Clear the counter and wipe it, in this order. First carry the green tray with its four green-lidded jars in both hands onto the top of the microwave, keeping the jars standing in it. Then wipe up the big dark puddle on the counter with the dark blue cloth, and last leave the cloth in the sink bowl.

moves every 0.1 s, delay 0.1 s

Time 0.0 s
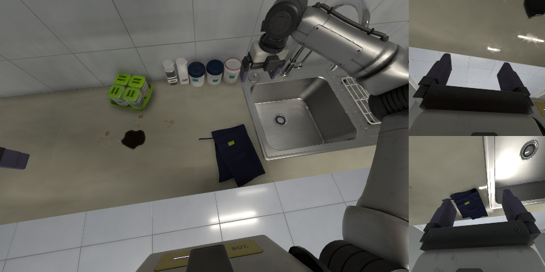C569 R547592343500600500599500514094e612558295 L376585265500600500599500514094e362528185

hold
B500503500
B500512500
B500524500
B500537500
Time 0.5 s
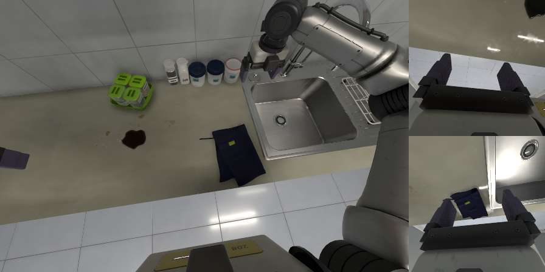C569 R548592343500600500599500514094e614558295 L376585265500600500599500514094e363528185

B500548500
B500556500
B499562500
B499567500
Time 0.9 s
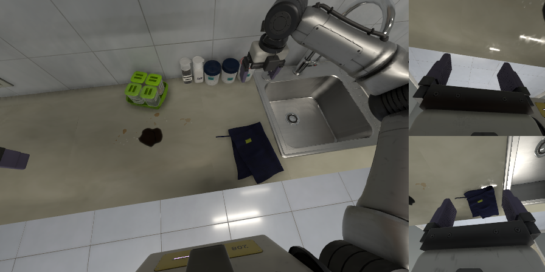C569 R547592343500600500599500514094e612558294 L376585265500600500599500514094e362528185

B500569500
B500569500
B500566500
B500561500
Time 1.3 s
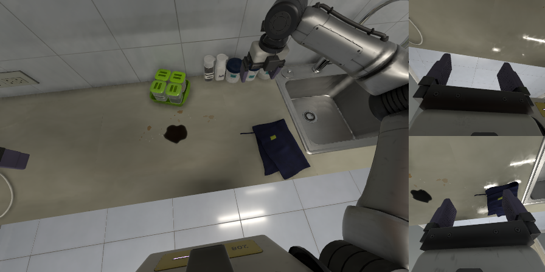C569 R547593343500600500599500514094e612558295 L376584265500600500599500514094e362528185

B500553501
B500544501
B500533500
B500521499
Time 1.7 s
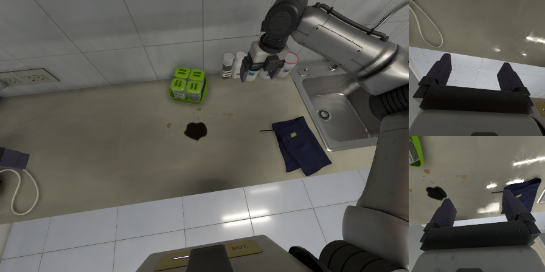C569 R547593343500600500599500514094e614558295 L376584265500600500599500514094e363528185

hold
hold
hold
hold
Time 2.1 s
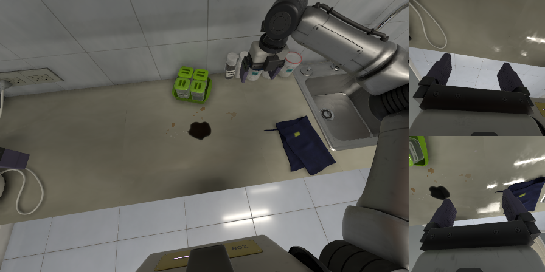C569 R548592343500600500599500514094e612558295 L376585265500600500599500514094e362528185

hold
hold
hold
hold
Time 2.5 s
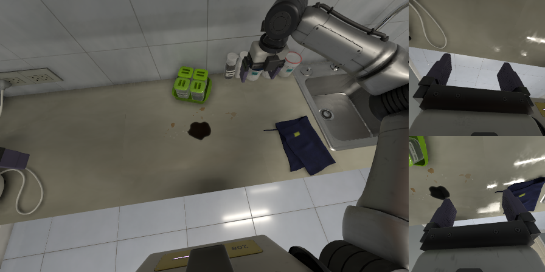C569 R547592343500600500599500514094e612558295 L376585265500600500599500514094e362528185

R497504500500500500496 L509511501502500495496
R494508500500500501489 L519522502505501490489
R491511500501502504500 L529532503507501486500
R489512501502504507483 L533535503508501484489
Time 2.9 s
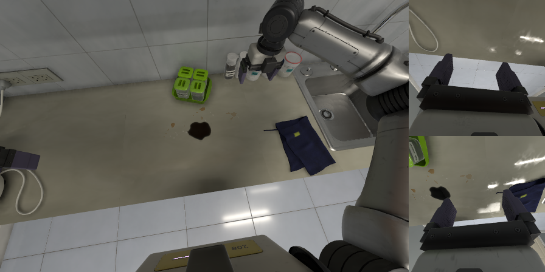C569 R545595343498600501599502513088e612560295 L383592266511599506598488512083e360534184

R489513501503504509500 L535538503508501482500
R488513501503504510491 L535538504508501482493
R488513501503505511500 L535537506509501482500
R488513502503505511494 L535536509509501482494
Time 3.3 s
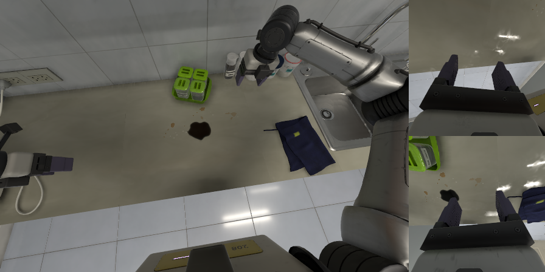C569 R540601344483598506598517506066e614565294 L399609268539590518591460507066e357545184

R488513502503505511500 L535533514509501482500
R488513501503505511494 L535529520508501482494
R488513501503505511500 L534523528508501483500
R488513501503504510493 L533518535509501483493
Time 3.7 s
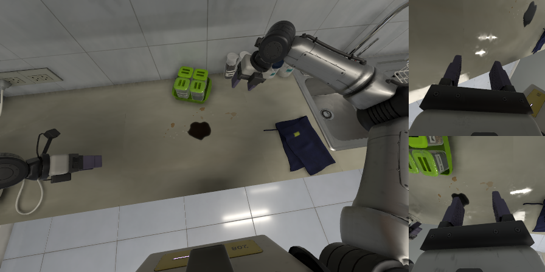C569 R535607344469594511595532500054e616570292 L413621277560575527578438500054e354562191

R488512502503504510500 L530511541509501482500
R488512502503505511494 L527505544509501482494
R488513502503505511500 L524499547508501483500
R488513502504505511493 L522497548507500485493
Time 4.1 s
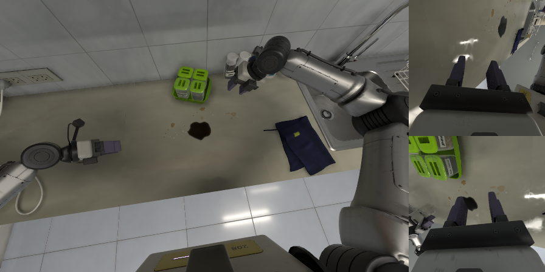C569 R530612345456588518589545496041e617576291 L424622295577555533560421491041e356587203

R489513504504505511500 L521497550505500491500
R489514504503505512493e504512495 L521498552502500497493
R488514505503505512500 L522498553
R488513507504506512496 L521498553500499500496
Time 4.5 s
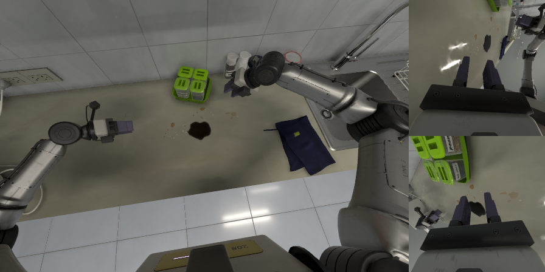C569 R525617347444579526580559492027e618581289 L433621316580549534556418488027e365604222

R488514508504506512500 L521498553
R489514508503505512500 L521498552
R490513509503505512500 L521498552500500501500
R491512511504506512500 L521499553e532500549
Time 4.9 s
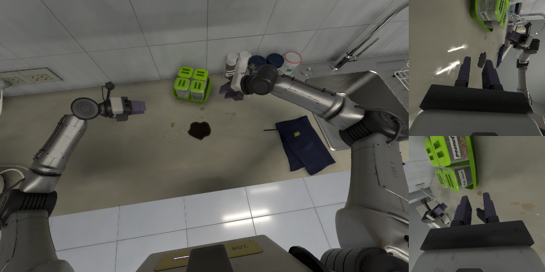C569 R521623351434567534568572489026e618588288 L442621338580549534556418488026e377609243

R492512512504506512500 L520502554e534496548
R492511513503505511500 L518506553
R493512513502503508500 L515513551
R494511512502502505500 L512518547
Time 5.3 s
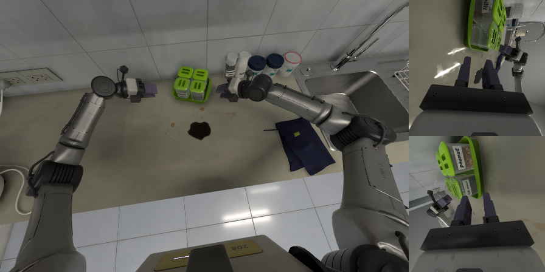C569 R517628356428556540557581488026e615595287 L449624359580549534556418488026e393608262

R496509511 L508521538
R497507508 L505519529
R498504504 L501513516
R499502501
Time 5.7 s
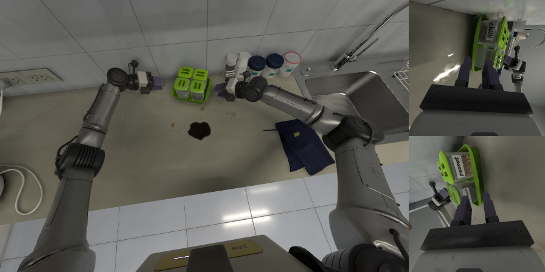C569 R516630359428555541556582489026e613597288 L452630369580549534556418488026e406606272

hold
hold
hold
hold
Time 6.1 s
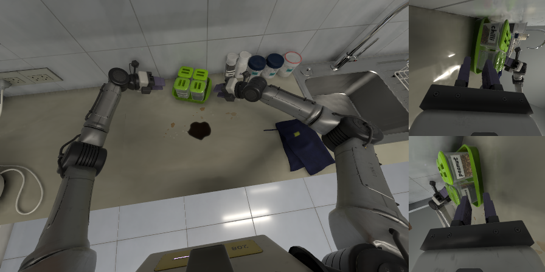C569 R516630359428555541556582489026e613597288 L451630369580550534556418488026e406606272

hold
hold
R501500501
hold
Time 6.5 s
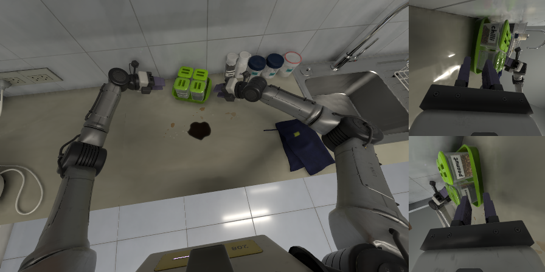C569 R516630359428555541556582489026e613597288 L451630369580550534556418489026e406606272

hold
hold
R494504505 L507504505
R489509510 L514508510
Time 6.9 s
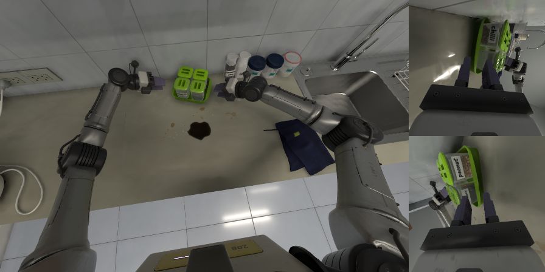C569 R516631360428555541556582489026e612597289 L452631370580550535556418489026e407606273

R486512513 L519510513
R487512514 L518510512
R487511512 L517511510
R489510510 L515509509
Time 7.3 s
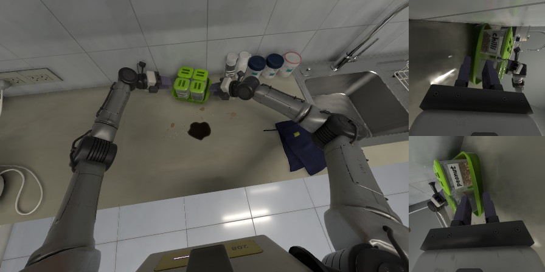C569 R510636365428555541556582489026e604600292 L460636375580550534556418489026e416606278

R492508508 L512507508
R494506507 L509505506
L504503503
R498501501 L501501501
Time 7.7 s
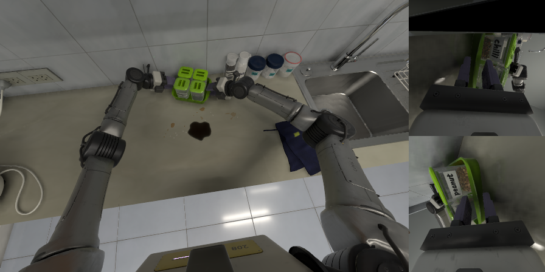C569 R507638367428555541556582489026e600601293 L463637377580550534556418488026e422604280

hold
R500500500500500500474 L500500500500500500474
hold
L500500500
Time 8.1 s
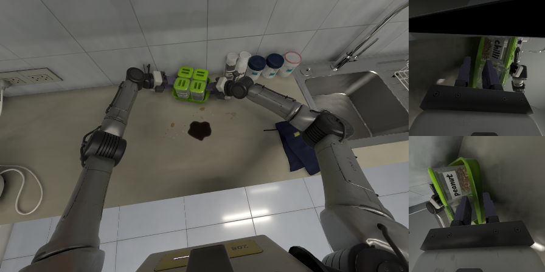C569 R507638368428555541556582489024e600601293 L463637377580550534556418488026e422604280

hold
hold
hold
hold
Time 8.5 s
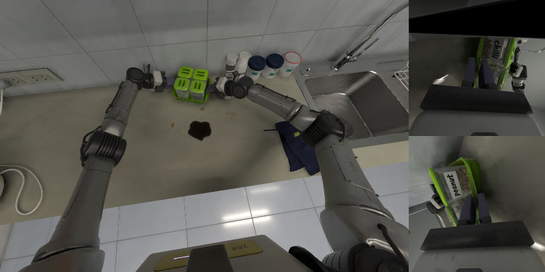C569 R507638368427555541555582488010e600602293 L463637377580550534556418489010e422604280

hold
hold
hold
hold
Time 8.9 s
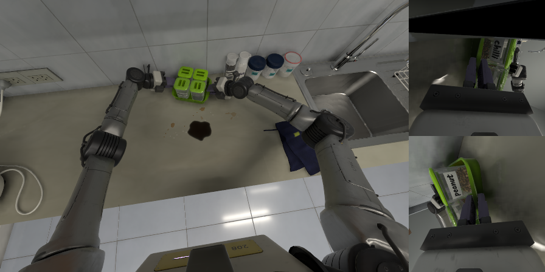C569 R507638368427555541555583488009e600602293 L463637377580549534556418489008e422604280

R500492498 L501492498
R500483496500500499500e506487503 L501483496
R500472495 L501473494
R501466494499499499500 L501467493
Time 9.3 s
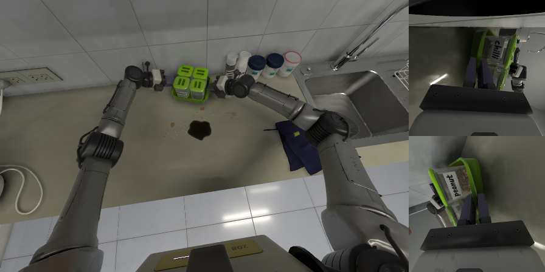C569 R508631366428555542556582488009e602598294 L463630375580550535556418489008e417604279

R501461488 L502461488499501501500e475492493
R502458480499500500500 L503458481e470490491
R502455474 L503455474499501500500e467490488
R501455471499499499500 L502455470
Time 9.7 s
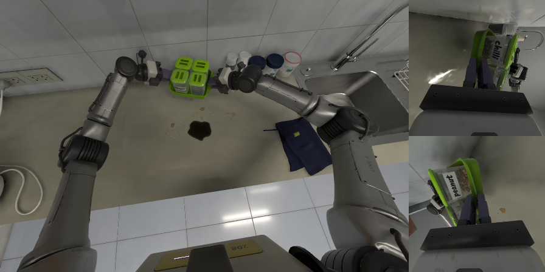C569 R509613357428555541555582487009e609591293 L464613367579550534556418490008e405602275

R496456471499497499500 L497456467500499500500
R490459472500495500500 L491459465500497500500
R484463472500493500500 L484463463500495500500
R480465471500493500500e495483507 L481465462500495500500
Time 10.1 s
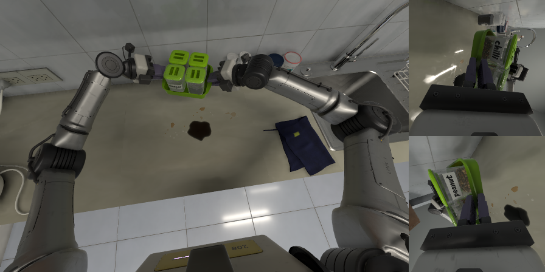C569 R505597346425556536556582490009e612584293 L460597352577550540557418494008e390598266

R477467472500493499500e491483509 L478467463500495500500
R475469472500493499500e489483510 L476468463500495500500
R473470472500492500500 L474470462499495500500
R472471471500492500500 L473471462499494500500
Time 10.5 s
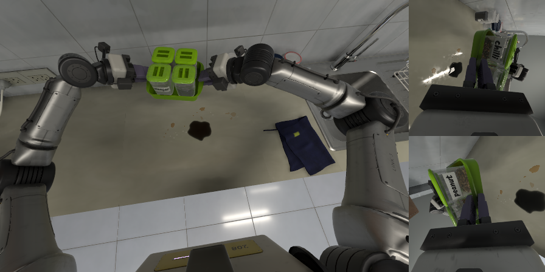C569 R497586335423555530557582495009e608578296 L451586339574550545557418498008e376593254

R471471471500492499500 L472472462500494501500
R471472472500493499500 L472472463500494501500e472479464
R470472472500493500500 L472472463500494501500e473478461
R470472471500493500500 L472471462500494500500e476477460
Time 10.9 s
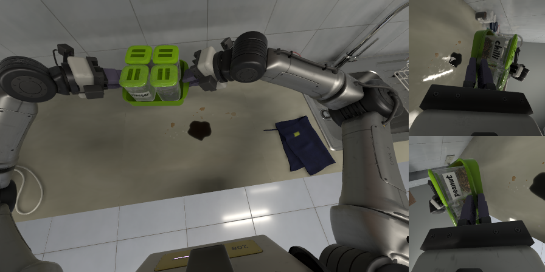C569 R485575324420555523557582500009e600572301 L440575323569550552557418503008e365585239

R471472472500493499500 L473472463500494500500
R473473473500493499500 L475473465500495500500
R475476476500494500500 L478476469500495500500
R478479479500495500500 L480479474500496501500
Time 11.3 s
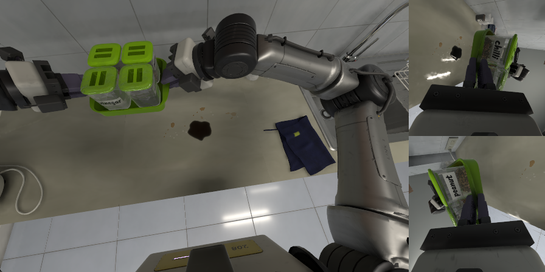C569 R475565313419556516557582505008e590565305 L430564308565550557556418508008e357577222

R482483482 L484482479
R485486485 L487486485
R491492491 L493492492
hold
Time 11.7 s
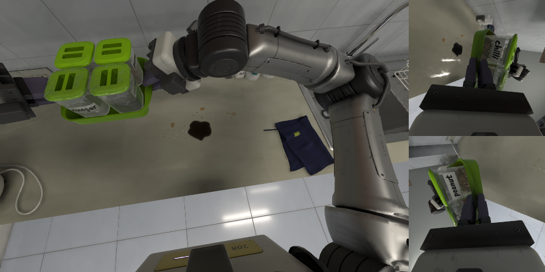C569 R469559307418556515557582506008e584561306 L424559301563551558557418509008e355572213

L500499502
hold
L500499502
L500499501500500500500 B500502500
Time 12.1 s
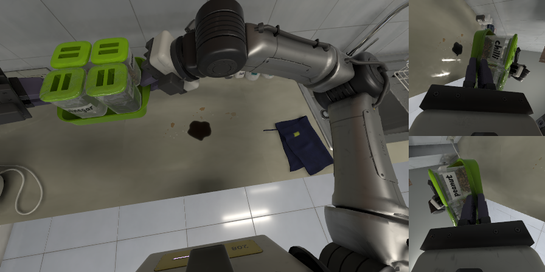C569 R469559307418556515557582506008e584561306 L424558301563551558557418509008e355572213

B500506500
R498500500 B500512500
B500518500
B499524500
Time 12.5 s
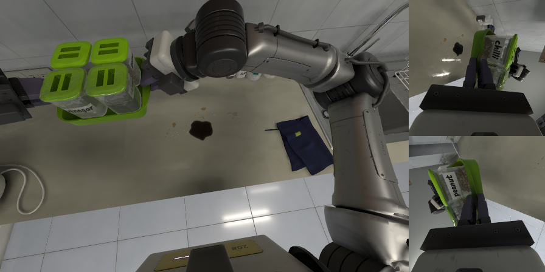C569 R469559307418556515557582506008e585561307 L424558301563551558557418510008e356572213

B499529500
B500533500
B501537500
B500542500
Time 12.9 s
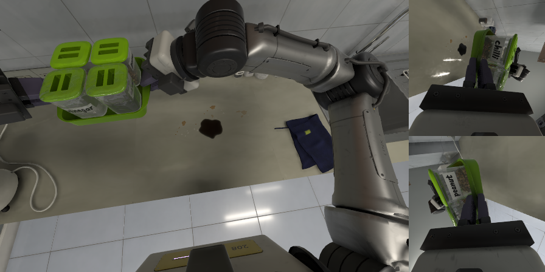C569 R469559307418556515557582506008e583561306 L424558301563551558557418510008e354572213

B499547500
B500551500
B500555500
B500559499
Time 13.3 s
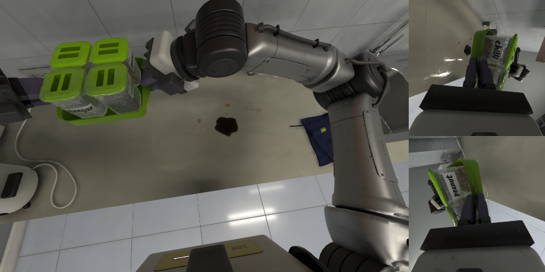C569 R469559307418556515557582506008e583561306 L424558301563551558557418510008e354572213

B500563499
B500566500
B499568500
B499570500
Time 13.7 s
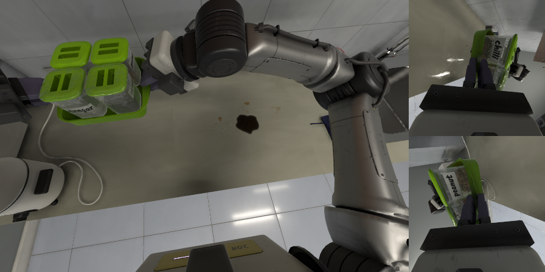C569 R469559307418556515557582506008e587561307 L424558301563551558557418510008e358572214

B500573500
B500576500
B499577500
B499578499
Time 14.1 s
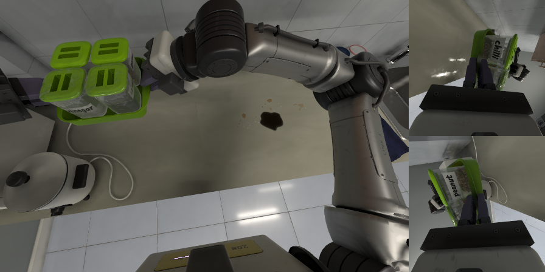C569 R469559307418556515557582506008e584561306 L424558301563551558557418510008e355572213

B500579499
B500579500
B500579500
B499580500
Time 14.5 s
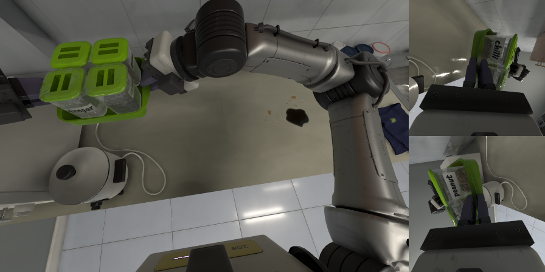C569 R469559307418556515557582506008e584561306 L424558301563551558556418510008e354572213

B499579500
B500578500
B500577500
B499576499
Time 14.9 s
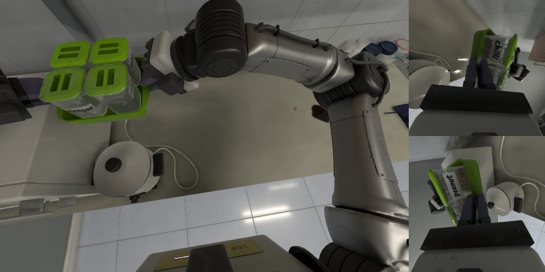C569 R469559307418556515557582506008e583561306 L424558301563550558556418509008e354572213

B499573499
B500571500
B500568500
B499566500
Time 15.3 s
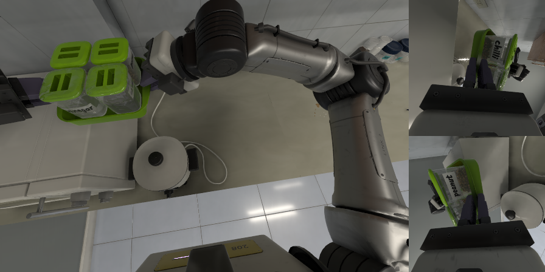C569 R469559307418556515557582506008e584561306 L424558301564551558556418509008e355572213

B499562500
B500559500
B500555500
B499551500
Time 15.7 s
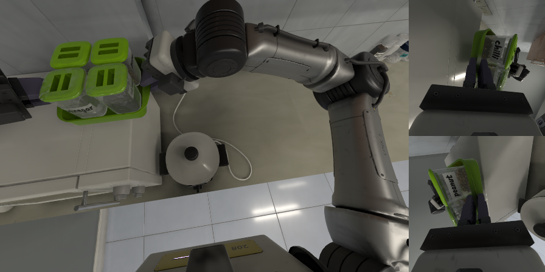C569 R469559307418556515557582506008e586561307 L424558301563551558557418509008e357572213

B499547500
B500542500
B500538499
B500533499
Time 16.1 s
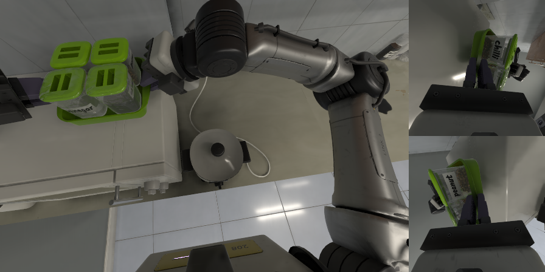C569 R469559307418556515557582506008e585561307 L424558301563551558557418509008e356572213

B500528500
B500523500
B500518500
B500513500
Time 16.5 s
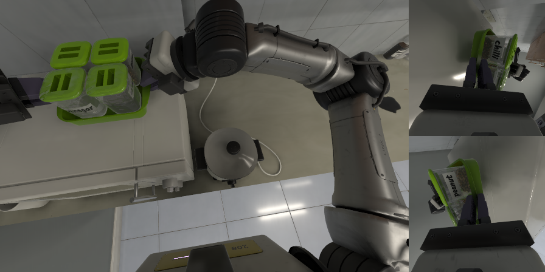C569 R469559307418556514557582506008e584561306 L424558301563551558557418510008e355572213

B500507500
L501500502
hold
hold
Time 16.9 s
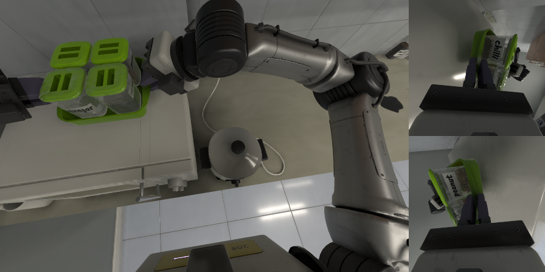C569 R469559307418556515557582506008e583561306 L424558301564551558556418510008e354572213

hold
hold
R498508500 L500507502
R499516500 L500515502
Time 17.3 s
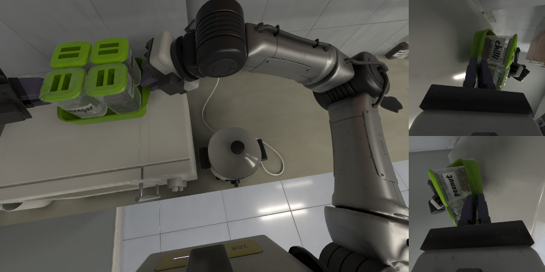C569 R469561307418556515557582506008e584562306 L424560301564551558557418509008e354572213

R499520500 L500520501
R499518500 L500518501
R498516500 L500516502
R498514500 L500513502
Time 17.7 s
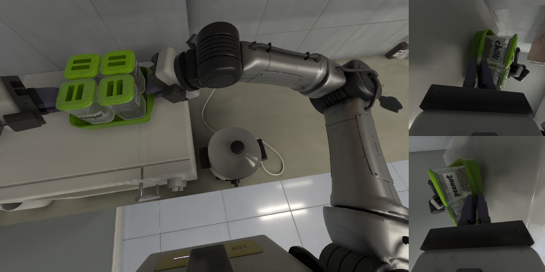C569 R469567307418556515557582506008e585567306 L424567301564550558556418510008e354573209

R499511500 L500510502
R499508500 L500507502
L500504502
R498502500
